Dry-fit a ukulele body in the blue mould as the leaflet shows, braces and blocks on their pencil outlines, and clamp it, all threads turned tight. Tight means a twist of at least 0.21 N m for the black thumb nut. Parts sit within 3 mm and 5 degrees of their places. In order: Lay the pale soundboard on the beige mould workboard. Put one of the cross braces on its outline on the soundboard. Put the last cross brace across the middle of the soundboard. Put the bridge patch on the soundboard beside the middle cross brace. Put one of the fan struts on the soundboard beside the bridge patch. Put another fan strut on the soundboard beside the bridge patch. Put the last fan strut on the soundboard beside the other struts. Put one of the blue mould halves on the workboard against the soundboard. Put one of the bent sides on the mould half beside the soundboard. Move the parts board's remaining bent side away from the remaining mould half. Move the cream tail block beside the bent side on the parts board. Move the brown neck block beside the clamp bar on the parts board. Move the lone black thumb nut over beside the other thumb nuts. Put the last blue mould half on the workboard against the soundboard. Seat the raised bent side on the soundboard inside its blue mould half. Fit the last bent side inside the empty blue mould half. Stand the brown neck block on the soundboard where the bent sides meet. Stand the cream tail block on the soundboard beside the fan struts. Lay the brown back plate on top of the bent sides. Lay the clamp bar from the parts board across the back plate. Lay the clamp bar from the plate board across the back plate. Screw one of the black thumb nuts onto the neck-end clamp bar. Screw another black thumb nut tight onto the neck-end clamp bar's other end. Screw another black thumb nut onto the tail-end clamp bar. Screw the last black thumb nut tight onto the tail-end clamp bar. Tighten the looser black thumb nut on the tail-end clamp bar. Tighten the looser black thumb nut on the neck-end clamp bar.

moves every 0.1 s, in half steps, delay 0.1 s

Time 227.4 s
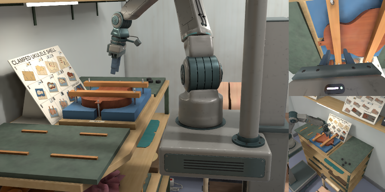C516 R464577609481598505481501402042e534478555

R499498497 B488500533
R499500497500498500500 B484499541
R499500497 B481499549
B478499555
B476499561
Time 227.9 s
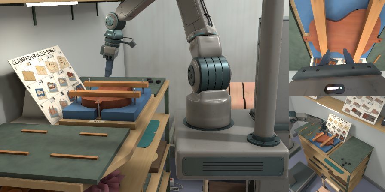C516 R456577592480598501497501400042e535478550

B474498567
B472498573
R498500499 B470498576
B469498577
B468498580
